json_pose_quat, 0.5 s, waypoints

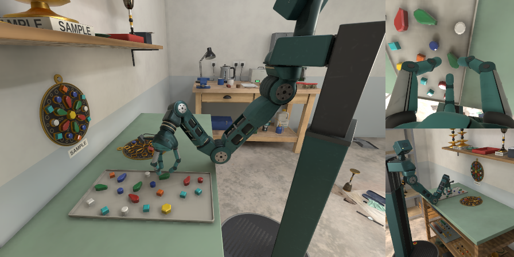R 327 380 53, -3 16 -99, 21 -96 -16, 39, tips 0 -28 152, 24 14 152, -24 14 152. Base. Camera -153 714 478, 63 -66 -40, -72 -69 0
{"arm": {"position": [0.327, 0.380, 0.053], "rotation": [0.082, -0.991, -0.107, 0.008], "gripper": 0.039, "thumb": [0.000, -0.028, 0.152], "index": [0.024, 0.014, 0.152], "middle": [-0.024, 0.014, 0.152]}, "base": [0.000, 0.000, 0.000]}

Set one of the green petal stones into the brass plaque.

{"arm": {"position": [0.326, 0.381, 0.045], "rotation": [0.085, -0.991, -0.108, 0.009], "gripper": 0.040, "thumb": [0.000, -0.029, 0.153], "index": [0.025, 0.014, 0.153], "middle": [-0.024, 0.014, 0.153]}}
